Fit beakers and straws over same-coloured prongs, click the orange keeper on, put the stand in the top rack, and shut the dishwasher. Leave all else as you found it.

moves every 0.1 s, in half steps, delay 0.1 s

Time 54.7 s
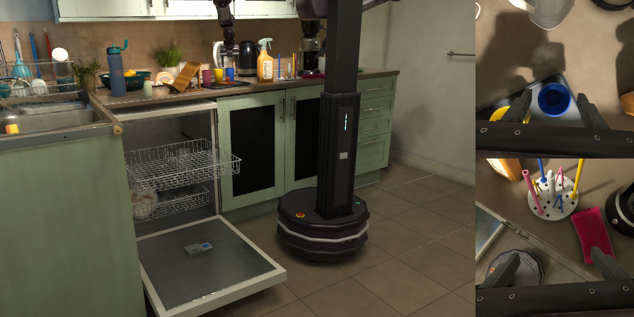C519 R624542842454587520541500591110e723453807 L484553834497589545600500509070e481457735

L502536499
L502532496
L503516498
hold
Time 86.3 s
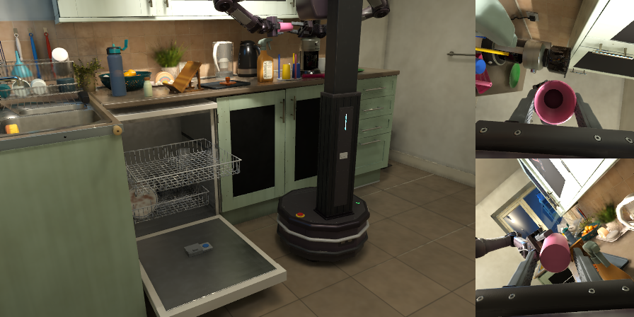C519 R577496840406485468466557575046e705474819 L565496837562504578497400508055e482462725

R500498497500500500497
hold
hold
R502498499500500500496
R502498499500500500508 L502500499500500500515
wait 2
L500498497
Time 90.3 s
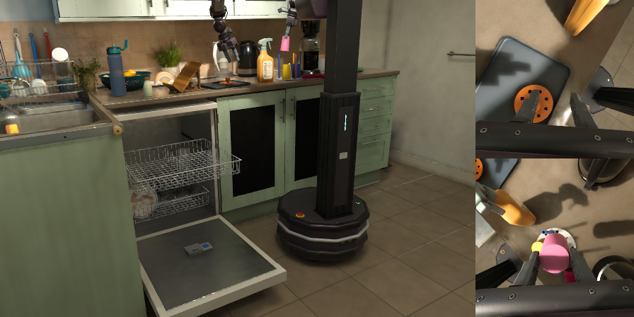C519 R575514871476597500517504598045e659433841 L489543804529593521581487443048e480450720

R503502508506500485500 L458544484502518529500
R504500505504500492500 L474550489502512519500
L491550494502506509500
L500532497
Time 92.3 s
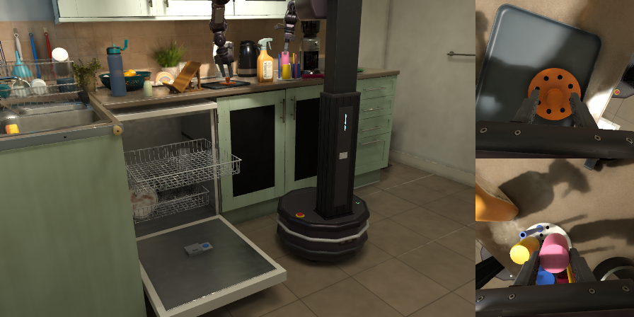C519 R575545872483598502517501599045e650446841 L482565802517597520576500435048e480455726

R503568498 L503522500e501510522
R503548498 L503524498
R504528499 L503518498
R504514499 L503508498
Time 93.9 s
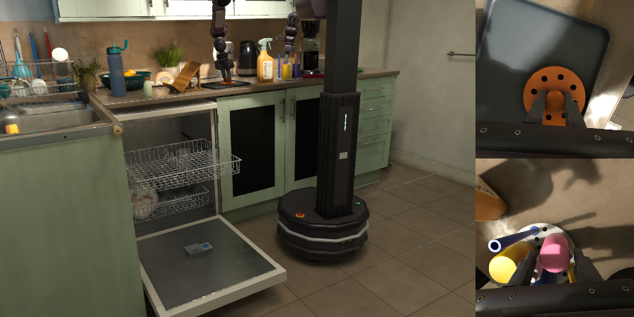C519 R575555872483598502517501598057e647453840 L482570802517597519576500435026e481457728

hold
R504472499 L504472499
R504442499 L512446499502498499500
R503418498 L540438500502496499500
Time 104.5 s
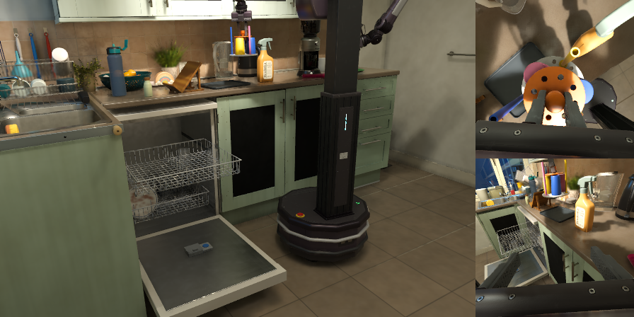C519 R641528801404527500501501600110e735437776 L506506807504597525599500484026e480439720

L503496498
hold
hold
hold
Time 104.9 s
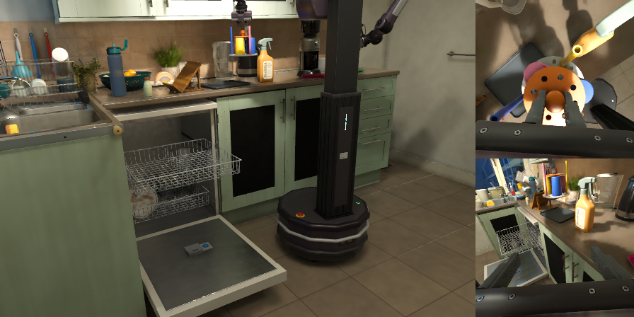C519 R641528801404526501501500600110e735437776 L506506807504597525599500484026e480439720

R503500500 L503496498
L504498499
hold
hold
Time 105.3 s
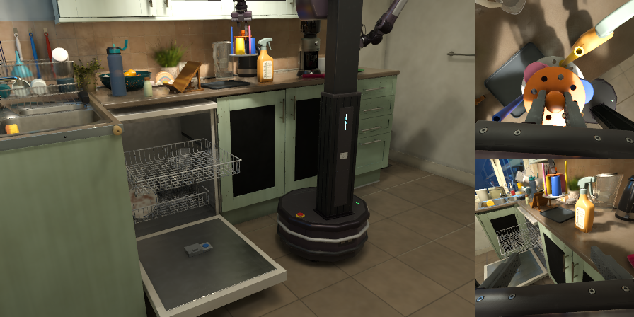C519 R641528801404526501501500600110e735437776 L506506807504597525599500484026e480439721

hold
hold
B500500502
B499502508
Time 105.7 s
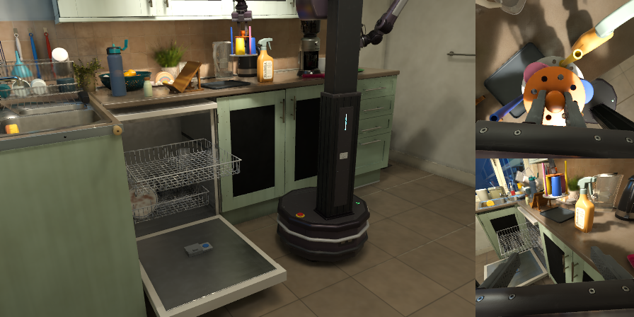C519 R641528801404526501501500600110e735437776 L506506807504597525599500484026e480439720

B497506517
B495509528
L497496492 B494512539
B492515549
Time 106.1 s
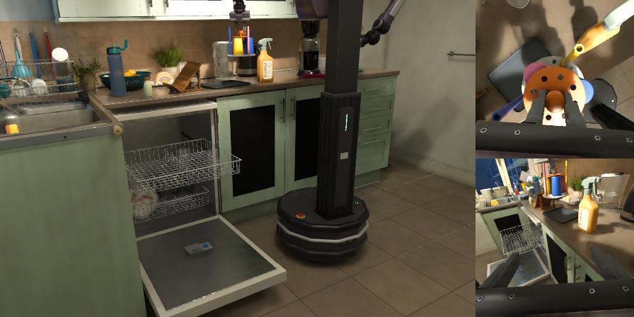C519 R635528801404526494494500600110e728437783 L500506798502597525600500491026e479439706

B490517557
B489519563
B489521569
B488522572
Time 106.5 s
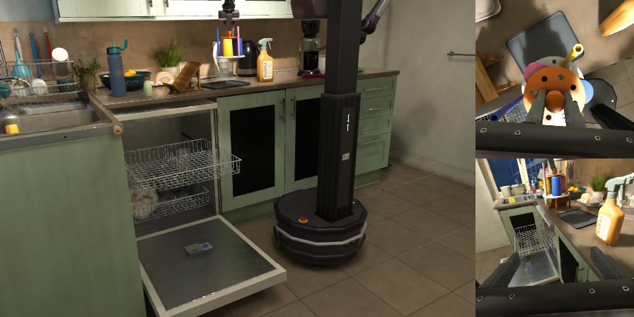C519 R612528795407526474473500596110e709437797 L481506764497597526599500512026e480439673

B487522575
B486522577
B487522576
B488522573
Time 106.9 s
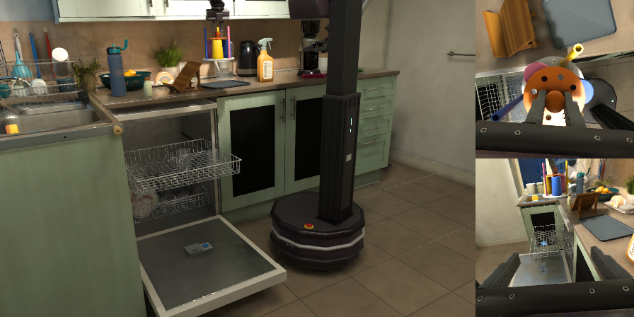C519 R593528785415526455454500589110e684437808 L471506728492597524595500533026e490439634

B488521569
B489519564
B490517557
B492515549
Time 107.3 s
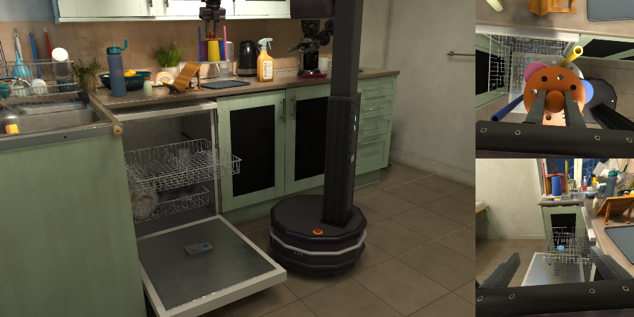C519 R575528771426526438436500577110e661437813 L468506689487597522586500552026e506439603

B494512540
B496509530
B497506519
B498503508
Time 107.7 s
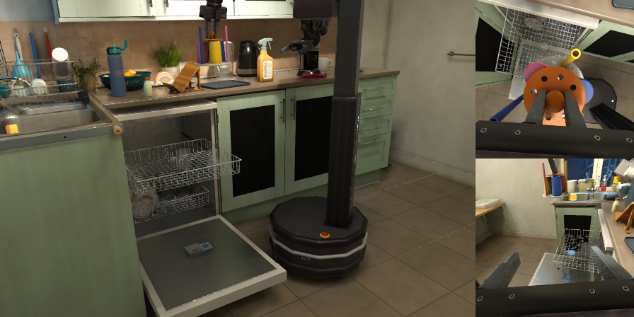C519 R567528762433526430428500569110e649437813 L470506669484597521579500561026e516439590

hold
hold
R504500502
hold
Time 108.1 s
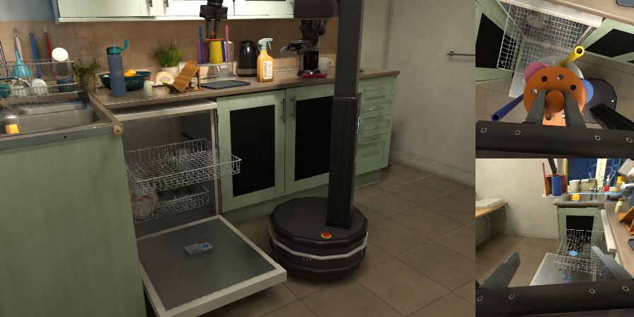C519 R567528762434526430427500569110e649437813 L471506668484597520579500562026e516439589

hold
hold
hold
R503500500
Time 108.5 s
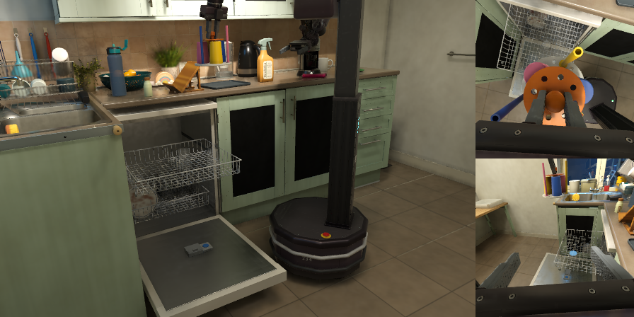C519 R567528762434526430427500569110e649437813 L470506668484597520579500562026e516439589

R503504500 L503500500
R503510500e500512500 L503508500e498510501
R503518500e502520499 L504516499e498520501
R502522499e502526499 L503520498e498526501
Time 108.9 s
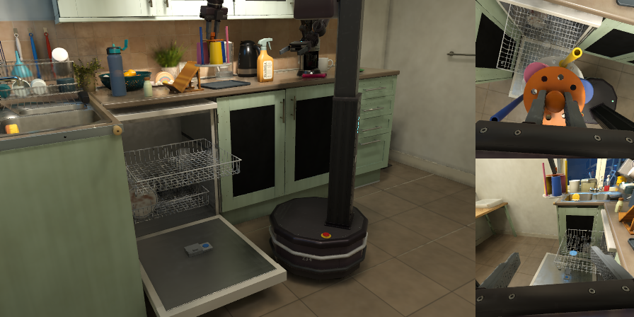C519 R567530762434526430427500569110e649439813 L471508668484597520579500562026e516441589

R502528499e500530500 L502524499e498530501
R502534499e500538500 L502532499e498536501
R503540498e500542500 L503536500e498540501
R503544500e497546502 L503540500e498542501
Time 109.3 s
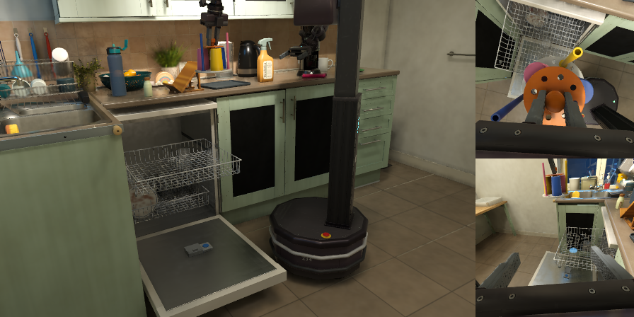C519 R567537762434526430427500569110e649447813 L470515668484597520579500562026e516449589

R503550500e494550505 L504548499e498546501
R502552499e492552506 L503550498e498544501
R502546499e494546505 L503542498e498540501
R503536500e498536501 L502532499e498536501
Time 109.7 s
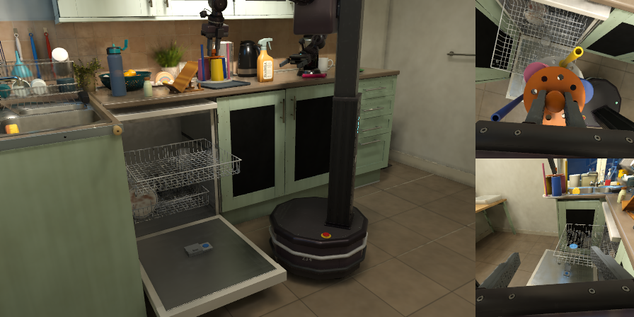C519 R567549762434526430427500569110e648458815 L471527668484597520579500562026e516459589

R503534500e502536499 L502530499e498536501
R503536498e502540499 L502534499e498538501
R503540498e498542501 L504536499e498540501
R503542500e498542501 L503538500e498540501
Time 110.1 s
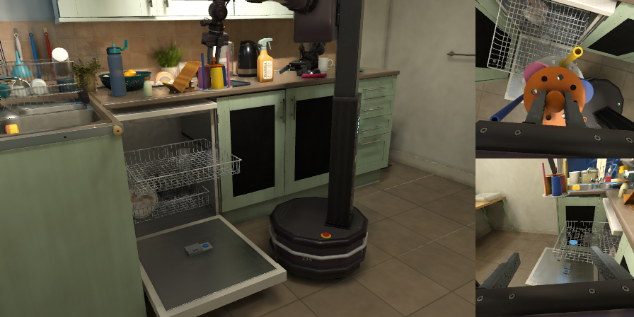C519 R567557762434526430427500569110e648467814 L471535668484597520579500562026e516468589

R501542502e498544501 L502540499e498542501
R502540499e502542499 L502536499e498542501
R502540499e502542499 L503536498e498542501
R502542499e498544501 L504540499e498542501
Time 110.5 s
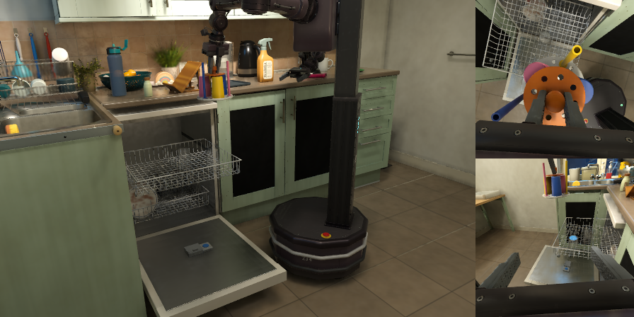C519 R567568762434526430427500569110e648476814 L470546668484597520579500562026e516478589

R503540500e498542501 L504538499e498540501
R503538500e498538501 L502534499e498538501
R502536499e498538501 L502534499e498536501
R502534499e500536500 L502530499e498534501
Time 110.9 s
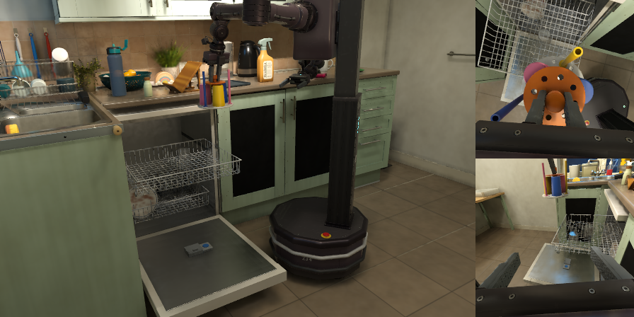C519 R567577762434526430427500569110e648485814 L471555668484597520579500562026e516486589

R502534499e500536500 L502530499e498534501
R502536499e500538500 L503532500e497536502
R502536499e498538501 L503534500e497538502
R503534500e498534501 L502530499e498534501
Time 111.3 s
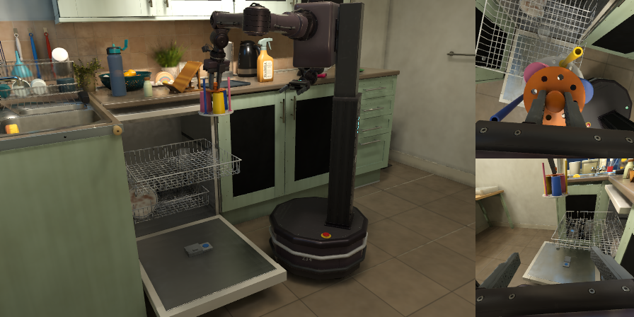C519 R567584762434526430427500569110e648493814 L471562668484597520579500562026e516495589

R503530500e500532500 L502528499e498532501
R502528499e502530499 L502526499e498530501
R502532499e498534501 L503530498e500530503
R502536499e498536501 L503532500e498534501
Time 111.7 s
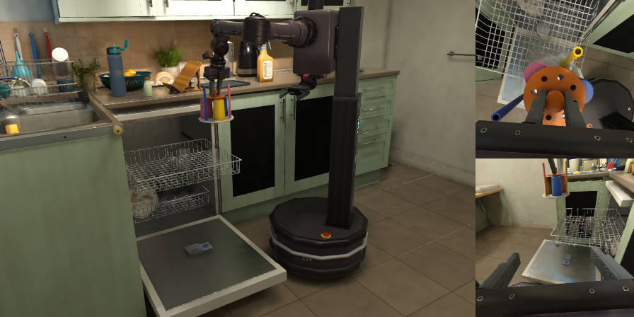C519 R567591762434526430427500569110e648501814 L470569668484597520579500562026e516502589

R503538500e498540501 L503534500e498538501
R503534500e502536499 L502530499e498536501
R502532499e502534499 L503528498e498534501
R502532499e498534501 L502528499e498532501
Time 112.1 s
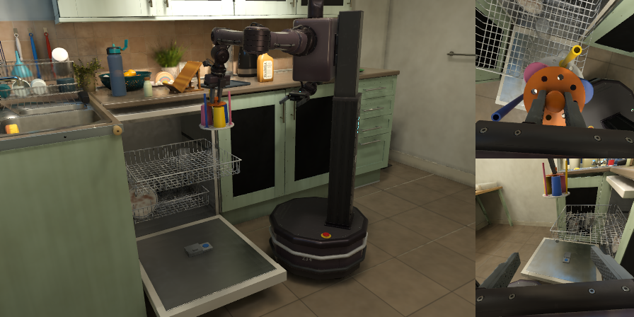C519 R567601762434526430427500569110e648509814 L471578668484597520579500562026e516510589

R502532499e497534502 L502530499e498530501
R502530499e498530501 L503528500e498530501
R503532500e498532501 L503528500e498532501
R503530500e500532500 L502528499e498532501
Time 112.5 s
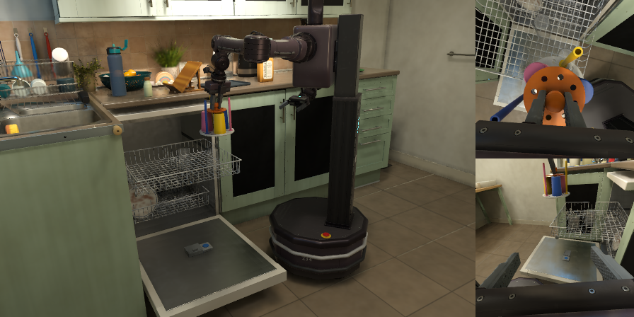C519 R567608762434526430427500569110e648516815 L471585668484597520579500562026e516517589

R502528499e500530500 L502526499e498530501
R502528499e500530500 L502524499e498528501
R502530499e500532500 L503526500e498528501
R503530500e500532500 L503526500e498530501
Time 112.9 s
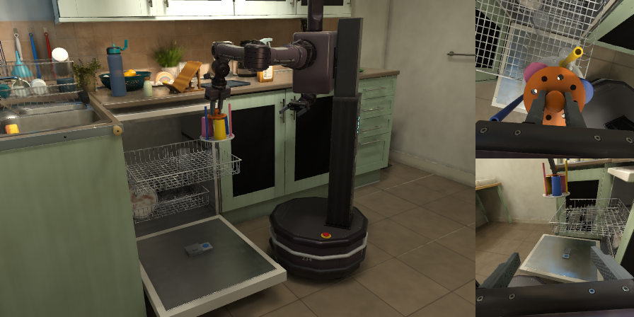C519 R567614762434526430427500569110e648523814 L471591668484597520579500562026e516524589

R503530500e498532501 L502528499e500532503
R502534499e498534501 L503532498e500534500
R500534500e500538500 L502532499e500536500
R500532500e503536498 L502528499e498536501
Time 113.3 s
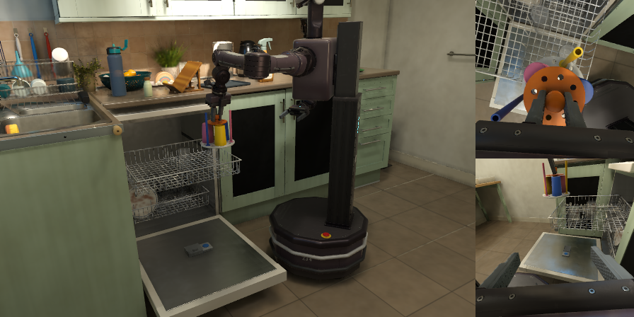C519 R567621762434526430427500569110e648530814 L471599668484597520579500562026e516532589

R502528499e506532495 L502524499e498534501
R502522499e506526495 L503518500e498530501
R503516500e503518498 L503512500e498520501
R503508500e500510500 L502506499e500510503
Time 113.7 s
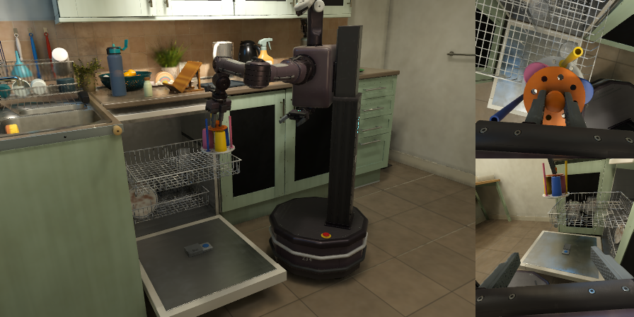C519 R567627762434526430427500569110e649536813 L471605668484597520579500562026e516538589

Re497502502
R502502499
hold
L503498500
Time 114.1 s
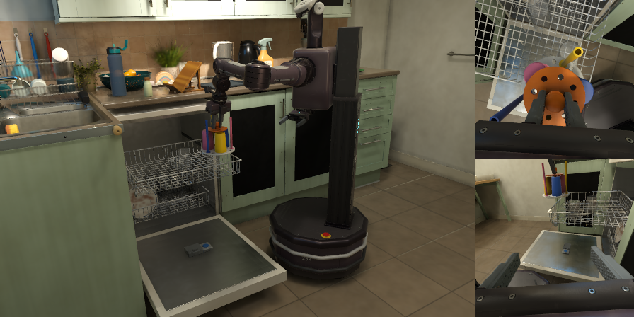C519 R567628762434526430427500569110e649536814 L471605668484597520579500562026e516538589

hold
hold
hold
hold
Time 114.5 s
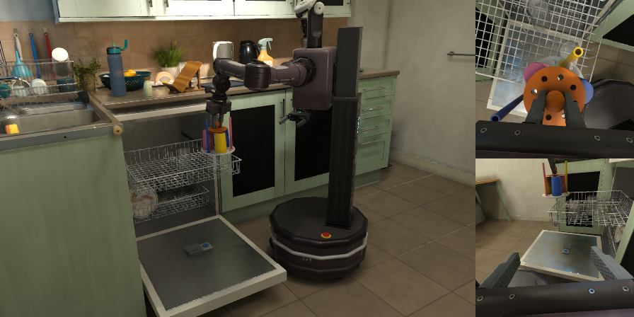C519 R567628762434526430427500569110e649536814 L471605668484597520579500562026e516538589

hold
hold
hold
hold
